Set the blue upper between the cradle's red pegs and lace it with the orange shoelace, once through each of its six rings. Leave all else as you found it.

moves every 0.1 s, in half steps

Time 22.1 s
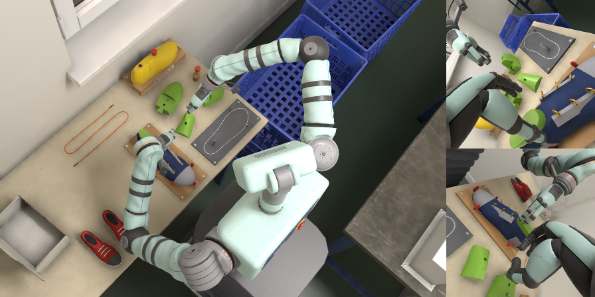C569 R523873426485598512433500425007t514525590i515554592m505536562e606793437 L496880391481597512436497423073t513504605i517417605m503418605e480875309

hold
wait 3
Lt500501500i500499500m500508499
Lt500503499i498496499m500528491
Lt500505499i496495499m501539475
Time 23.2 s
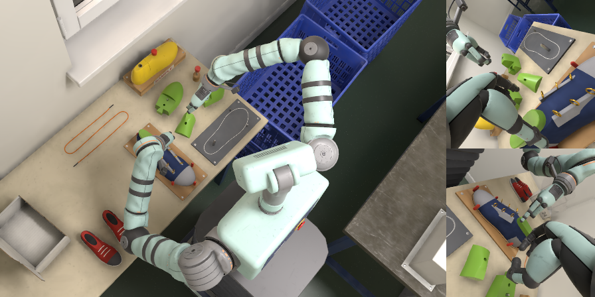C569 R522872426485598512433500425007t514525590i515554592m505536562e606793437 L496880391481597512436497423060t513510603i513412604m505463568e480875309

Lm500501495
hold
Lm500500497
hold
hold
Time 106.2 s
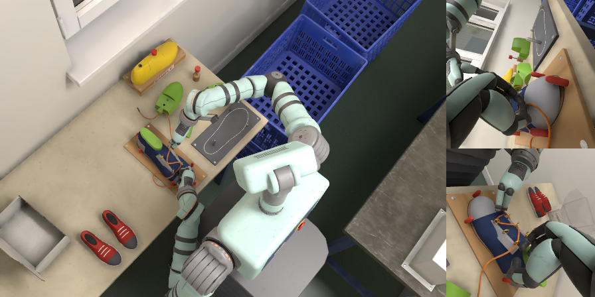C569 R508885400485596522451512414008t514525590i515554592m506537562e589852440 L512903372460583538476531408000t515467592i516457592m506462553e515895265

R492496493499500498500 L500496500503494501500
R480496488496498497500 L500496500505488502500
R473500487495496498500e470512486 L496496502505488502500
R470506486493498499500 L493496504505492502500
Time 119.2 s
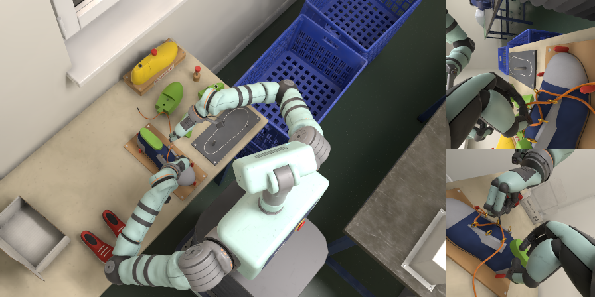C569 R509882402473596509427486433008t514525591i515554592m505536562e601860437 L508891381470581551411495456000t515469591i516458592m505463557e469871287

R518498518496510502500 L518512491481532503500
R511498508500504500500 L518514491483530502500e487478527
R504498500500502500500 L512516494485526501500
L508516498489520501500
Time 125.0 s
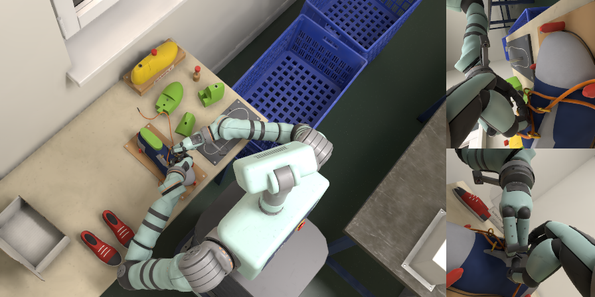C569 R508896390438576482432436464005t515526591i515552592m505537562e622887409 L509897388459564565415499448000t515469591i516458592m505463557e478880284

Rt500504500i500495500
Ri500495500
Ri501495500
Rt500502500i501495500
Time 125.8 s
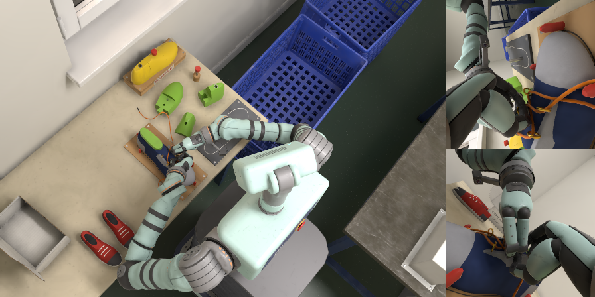C569 R508896390438576482432436464000t515531591i516544592m505537562e622887409 L509897388459564565415499448000t515469591i516458592m505463557e478880284

Rt501506496i501493495m500500497
Rt501509495i502491494
Rm500500497
Rm500500497
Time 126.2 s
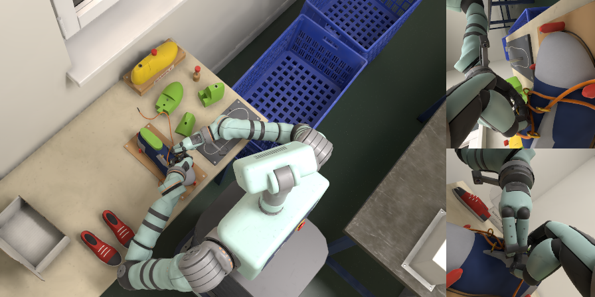C569 R508896390438576482432436464000t515532590i516543592m505537559e622887409 L509897388459564565415499448000t515469591i516458592m505463557e478880284

Rt501511494i502489493
Rt502514492i503486491m500500497 Lt500498498i500501498m500500501
Rt502514491i503486490 Lt500501499i499496499m500501503
Rt502515491m500500498 Lt500503500i499492500m500500504
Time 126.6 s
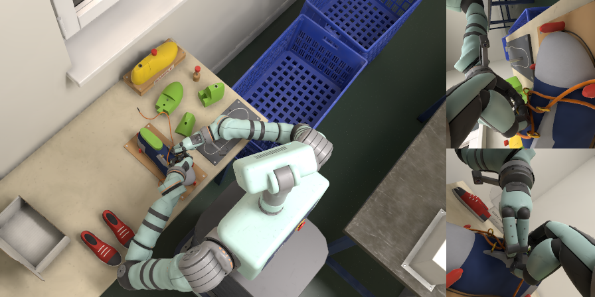C569 R508896390438576482432436464000t515532590i516543592m505537556e622887409 L509897388459564565415499448000t515469590i516455591m505464559e478880284

Ri503486489m500500498 Lt500504501i499492501m500501503
Rm500500498 Lm500500502
Rm500501498 Lt500502500i500498500
hold
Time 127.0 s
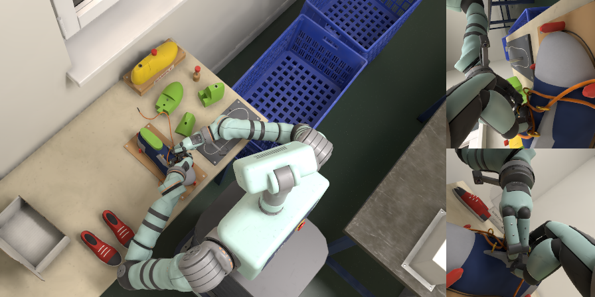C569 R508896390438576482432436464000t514533590i516543592m505537553e622887409 L509897388459564565415499448003t515472590i515448592m505464562e478880284

Lm500500501
L501496497
L503494496
R501496502499500503500 L507488492
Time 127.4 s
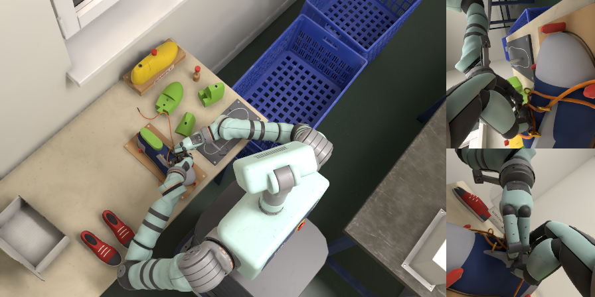C569 R508896390438576482432436464000t514533590i516543592m505538553e622887409 L509897388459564565415498448003t515472590i515449592m505464562e478880284

R500494504500500504500 L510482488
R502490508503500505500 L511476487
R505486509 L512472489
R508480507504500500500 L508468494500498500500
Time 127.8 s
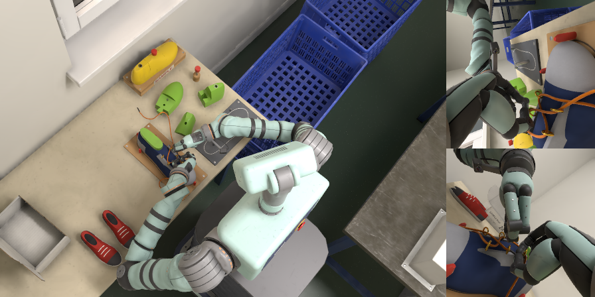C569 R508895392435574483434434464000t514533590i516543592m505538553e623886410 L512892386459564565415499448004t515473590i515449592m505464562e478880283

R509476504505496497500 L502466499501496497500
R499476503511490490500 L491468505498490492500
R488476502518486482500e457476547 L480470510499486489500
R480480501522482477500e444468552 L472470512498484488500
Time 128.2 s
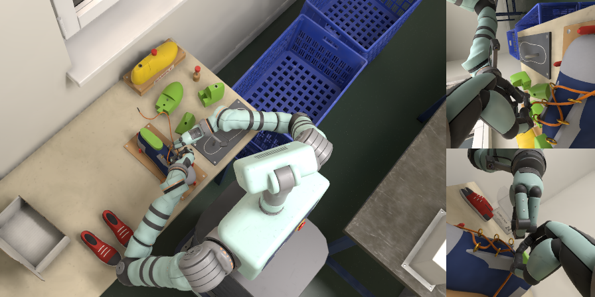C569 R507890394444582486432445452000t514533590i516543592m505538553e618882417 L509885387458567561420503441004t515473590i515449592m505464562e477879286

R478480500524480476500 L472472512498484488500
R479478499524482476500 L480476508498488492500
R481478499522482477500 L487482505499490494500
R481478499522480477500 L494488501
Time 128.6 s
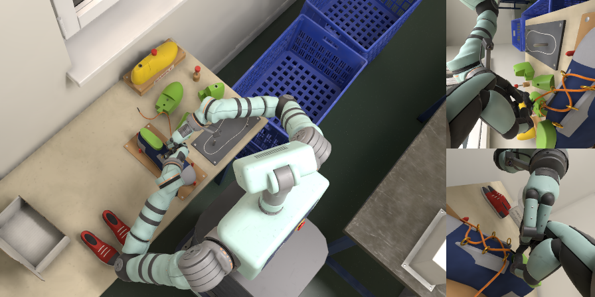C569 R503886394461592495432468434000t514533590i516543592m505538553e604872429 L504881389457571556426508434004t515473590i515449592m505464562e476878289

R481478499522480477500
R478480498524482476500
R480480497522482477500
R485482497518484482500
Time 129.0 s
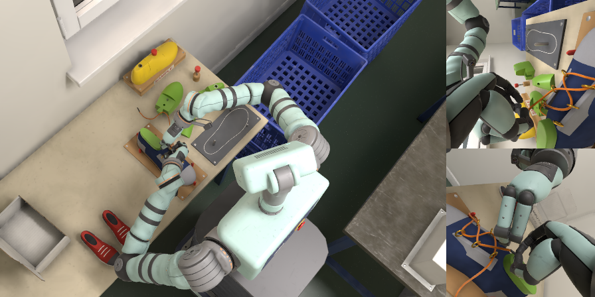C569 R499883395478597507439491421000t514533590i516543592m505538553e588859435 L504881389457571556426508433004t515473590i515449592m505464562e476878290

R490486498511490487500
R495492498506494495500
hold
R504496498500500500500
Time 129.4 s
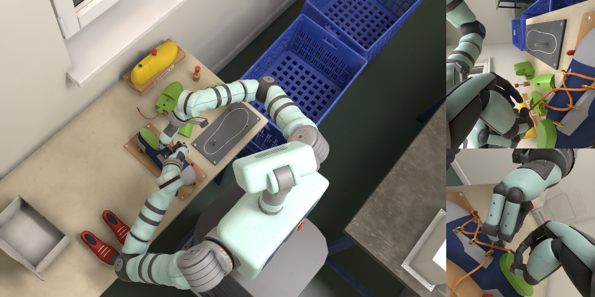C569 R497882395481598510442497419000t514533590i516543592m505538553e583855436 L504881389457571556426508434004t515473590i515449592m505464562e476878290

hold
hold
L498498505500496496500t500501500i499498500
L493500513499494489500
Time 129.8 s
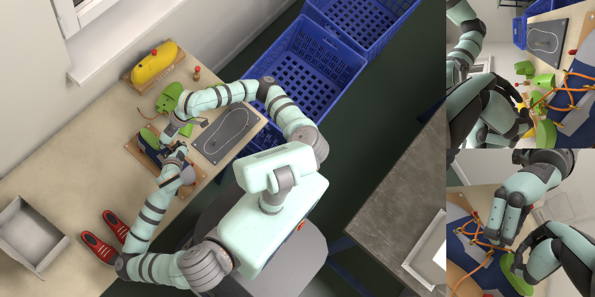C569 R498882395482598510442497419000t514533590i516543592m505538553e583854436 L504881390458572555427510432004t515473590i515448592m505464563e476878290

L489502517499492485500
L489504517500492487500
L491504514501494493500
L495502507501498497500
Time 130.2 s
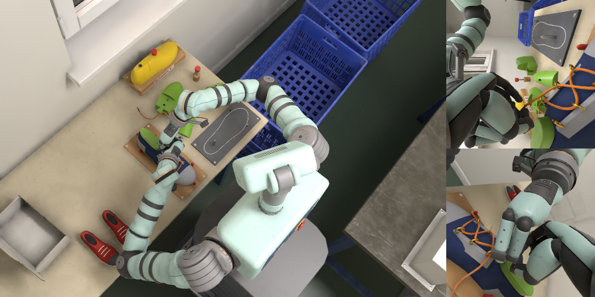C569 R498882395482598510442497419000t514533590i516543592m505538553e583855436 L501883394461576553432515429005t515473590i515447592m505464563e477878292

L499500503
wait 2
Lt500497500i500503500
Lt500495500i501505500
hold
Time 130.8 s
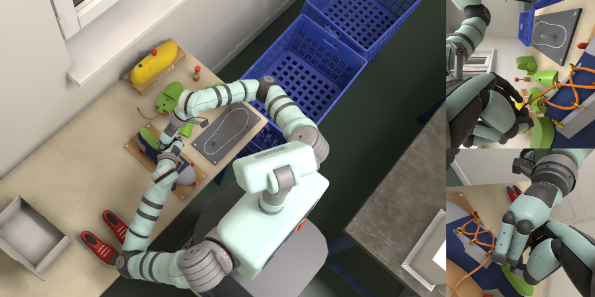C569 R498882395482598510442497419000t514533590i516543592m505538553e583855436 L501883394462576553431515429004t515472590i515448592m505464563e477878292

Li501505500
Lt500498500i500505500
Lt500503500i500505500
Li500505499
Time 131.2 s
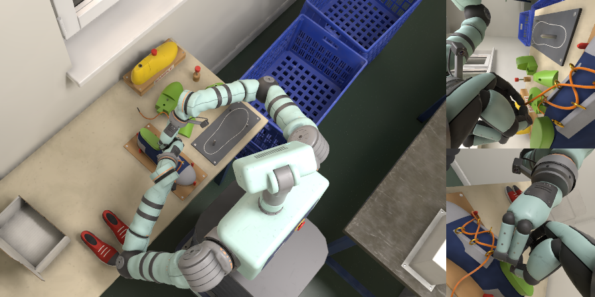C569 R498882395482598510442497419000t514533590i516543592m505538553e583855436 L501883394462576553431515429000t515469590i516455592m505464563e477878292

Li501505499
Li501505499
Lt500499500i500502499
Lt501492497i501505496m500500499
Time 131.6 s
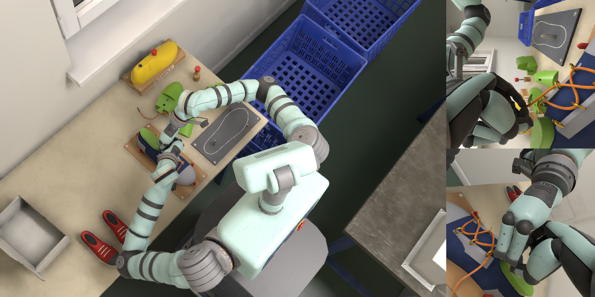C569 R498882395482598510442497419000t514533590i516543592m505538553e583855436 L501883394462576553431515429000t515472590i516459592m505464563e477878292

Rt503514492i503485488 Lt501487494i502509493m500500497
Lt501491497i502506496
Lt501495498i501504498m500500497
Lm500500497
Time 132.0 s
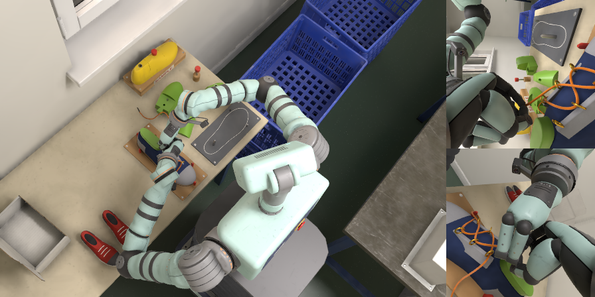C569 R498882395482598510442497419000t514533591i516543592m505538553e583855436 L501883394462576553431515429000t515470590i516458591m505464560e477878292

hold
Lt500495498
Rt502511494i502488491
Rt501504498i501496497
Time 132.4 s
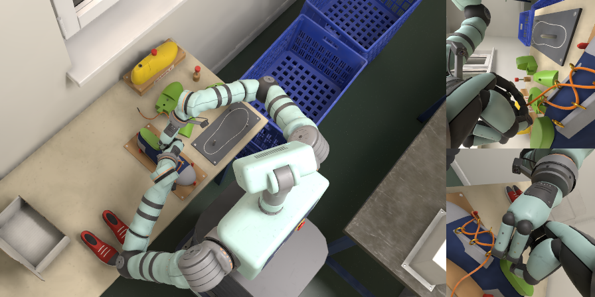C569 R498882395482598510442497419000t514533591i516543592m505538553e583855436 L501883394462576553431515429000t515470591i517458592m505464557e477878292

Rt500499500i500501500
Rt500499500
Rt500498500i500502500
Rt500497500i500503501
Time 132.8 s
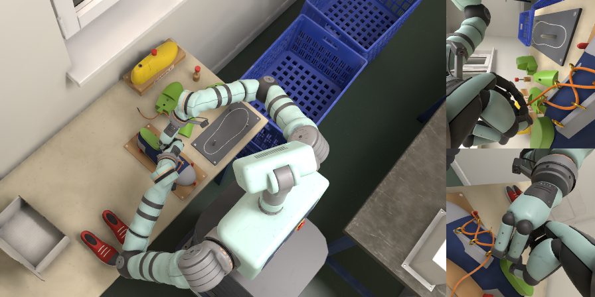C569 R498882395482598510442497419000t515531591i516545592m505538553e583855436 L501883394462576553431515429000t515470591i517458592m505464557e477878292

Rt500494500i499507500m500500501
Rt500492501i499509500m500499505
Ri499507499m500500505
Rt500497499i499504499m500500505
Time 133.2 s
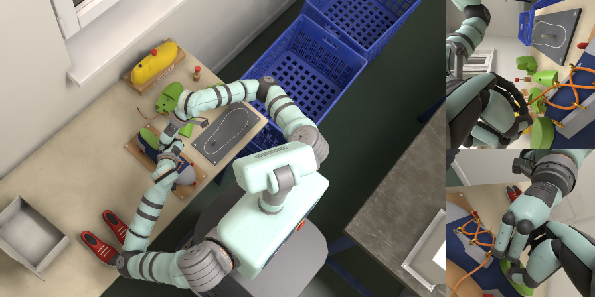C569 R498882395482598510442497419009t514523592i515553592m505537557e583855436 L501883394462576553431515429000t515470591i517458592m505464557e477878292

Rt500500499m500500505
Rt500502499
hold
R500494500m500500501
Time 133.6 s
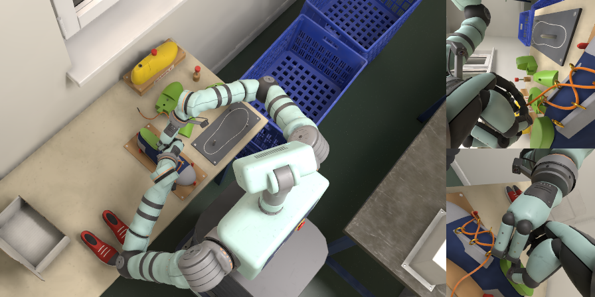C569 R498881395482598510442497419008t514525590i515554591m505537562e583855436 L501883394462576553431515429000t515470591i517458592m505464557e477878292

R498490501 L501498497500498500500
R496484505502498499500 L503498494501494497500
R491480509504496498500 L506500490502490495500
R486484521508494498500 L510504484501482493500
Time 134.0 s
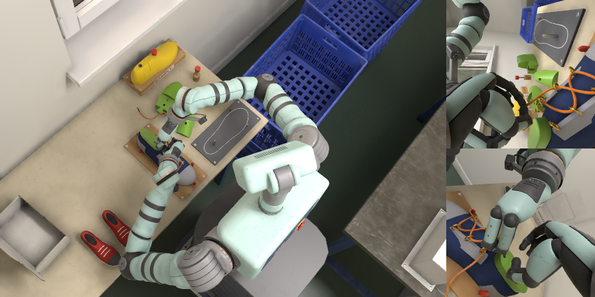C569 R496879397482598511444499417008t514525590i515554591m505537562e581852437 L502884392461576551436518425000t515470591i517458592m505464557e479880291

R482490530512488498500 L511506478502474490500t500494497m500499499
R481494537514484497500 L512510476502470487500t500493497i500506496m500499498
R484498538514484497500 L514514475502468487500
R488500529512488498500 L511516474502470490500t500495498i500504497
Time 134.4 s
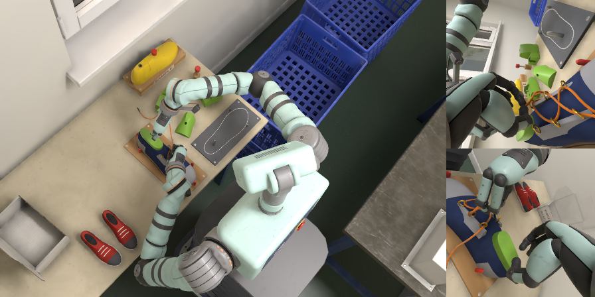C569 R492878405483597519453509412008t514525590i515554591m505537562e577847437 L504887387457580543457524413000t515469591i518458592m505463556e491888287

R494498519508492498500 L509518475502472490500
R499496507504496500500 L507520483501480493500m500500501
L503520492500488496500t500494497i500505497
L498514496i500506496m500501500
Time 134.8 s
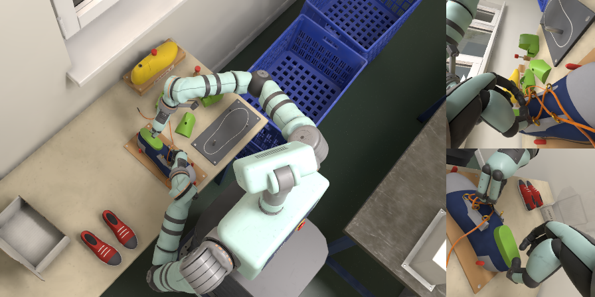C569 R491878407482596521456512411008t514525590i515554591m505537562e575846437 L505892384456582537470526408000t515469591i518458592m505463556e501893283

L498506501500498500500t500493497m500500499
L500502500t500492496i499507495m500500498
Lt500495497i500505497
R502498499 Lt500496498m500500501
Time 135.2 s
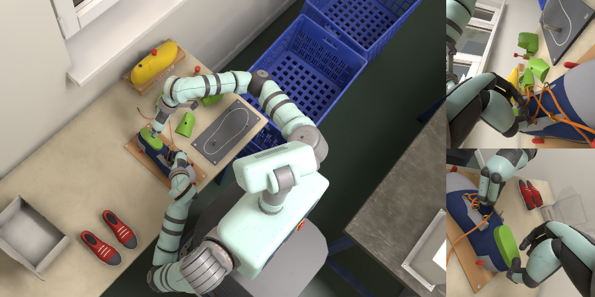C569 R491878407482596521456512411008t514525590i515554591m505537562e575846437 L504893384456582537471526408000t515469591i516458592m506463554e501893283

hold
L501496497500498500500
L498496496497492499500m500500501
L495498496496486500500
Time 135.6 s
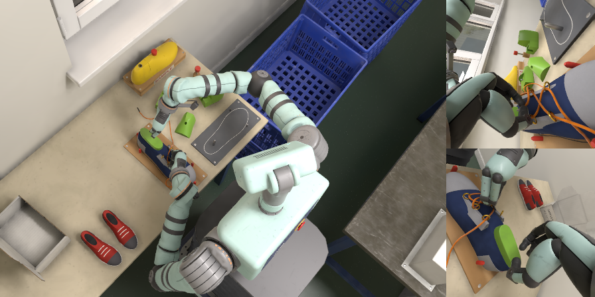C569 R491878407482596521456512411008t514525590i515554591m505537562e575846437 L504893384455582534475525406000t515469591i516458592m506463556e502894283

L494498492492480502500
L492496489490476503500m500500501e530510523
L493496490492478502500e516504521
L495498494494482501500e507502519
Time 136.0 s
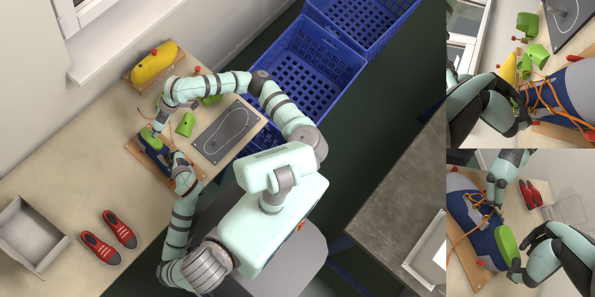C569 R491878407482596521456512411008t514525590i515554591m505537562e575847437 L502893382449583521490519402000t515469591i516458592m506463557e508896287

L497498495
L501498497498498501500
R501496497
hold
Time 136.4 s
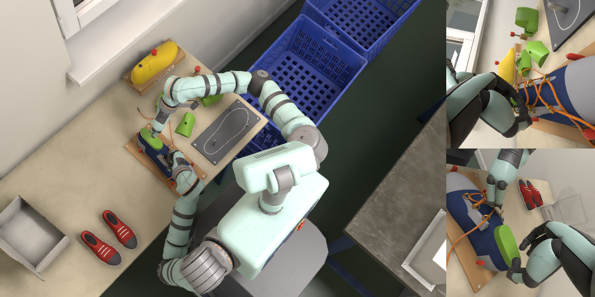C569 R491878407482596521456512411008t514525590i515554591m505537562e575847437 L502893381448584519492517402000t515469591i516458592m506463557e509896288

R500496496502498499500
R500496487505494497500 L498496501502498499500e494496505
R501494477508490494500 L497498504501494497500e489494508
R499492464512482489500 L497498506e483494511
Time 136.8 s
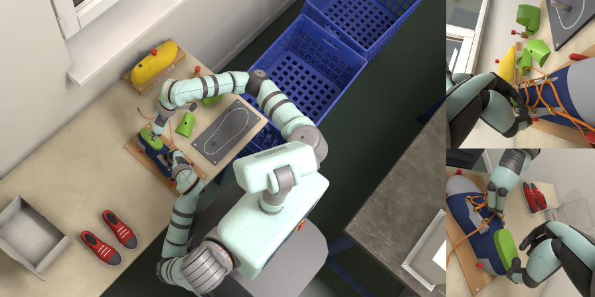C569 R491878404484596525462517409008t514525590i515554591m505537562e573845436 L501893382449584518495518402000t515469591i516458592m506463557e508895289

R498490454514478488500 L492498506503496501500e482494509
R498496454513480491500 L492498506505492506500e488496504
R498504458511482492500 L495498507506490512500
R501512463510486493500 L495498507508494516500
